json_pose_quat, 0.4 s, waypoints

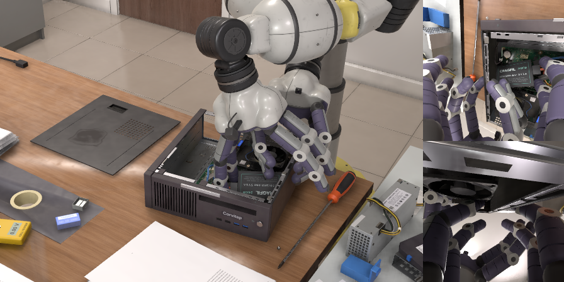R 895 362 104, 79 34 -50, -43 90 -5, 38, tips 29 -32 235, 29 32 234, -29 32 234, -29 -32 234. L 926 358 89, -14 35 -93, 22 -90 -37, 202, tips 30 117 234, 29 -115 234, -29 -115 235, -29 115 234. Camera 1924 924 930, -67 -50 -55, -61 79 2
{"right": {"position": [0.895, 0.362, 0.104], "rotation": [0.492, -0.202, 0.842, 0.087], "gripper": 0.038, "thumb": [0.029, -0.032, 0.235], "index": [0.029, 0.032, 0.234], "middle": [-0.029, 0.032, 0.234], "ring": [-0.029, -0.032, 0.234]}, "left": {"position": [0.926, 0.358, 0.089], "rotation": [0.186, -0.974, -0.124, 0.048], "gripper": 0.202, "thumb": [0.030, 0.117, 0.234], "index": [0.029, -0.115, 0.234], "middle": [-0.029, -0.115, 0.235], "ring": [-0.029, 0.115, 0.234]}}

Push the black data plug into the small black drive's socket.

{"right": {"position": [0.895, 0.362, 0.103], "rotation": [0.492, -0.201, 0.842, 0.087], "thumb": [0.030, -0.032, 0.235]}, "left": {"position": [0.927, 0.356, 0.093], "rotation": [0.188, -0.973, -0.122, 0.049], "thumb": [0.029, 0.117, 0.234], "middle": [-0.029, -0.115, 0.234], "ring": [-0.029, 0.115, 0.235]}}
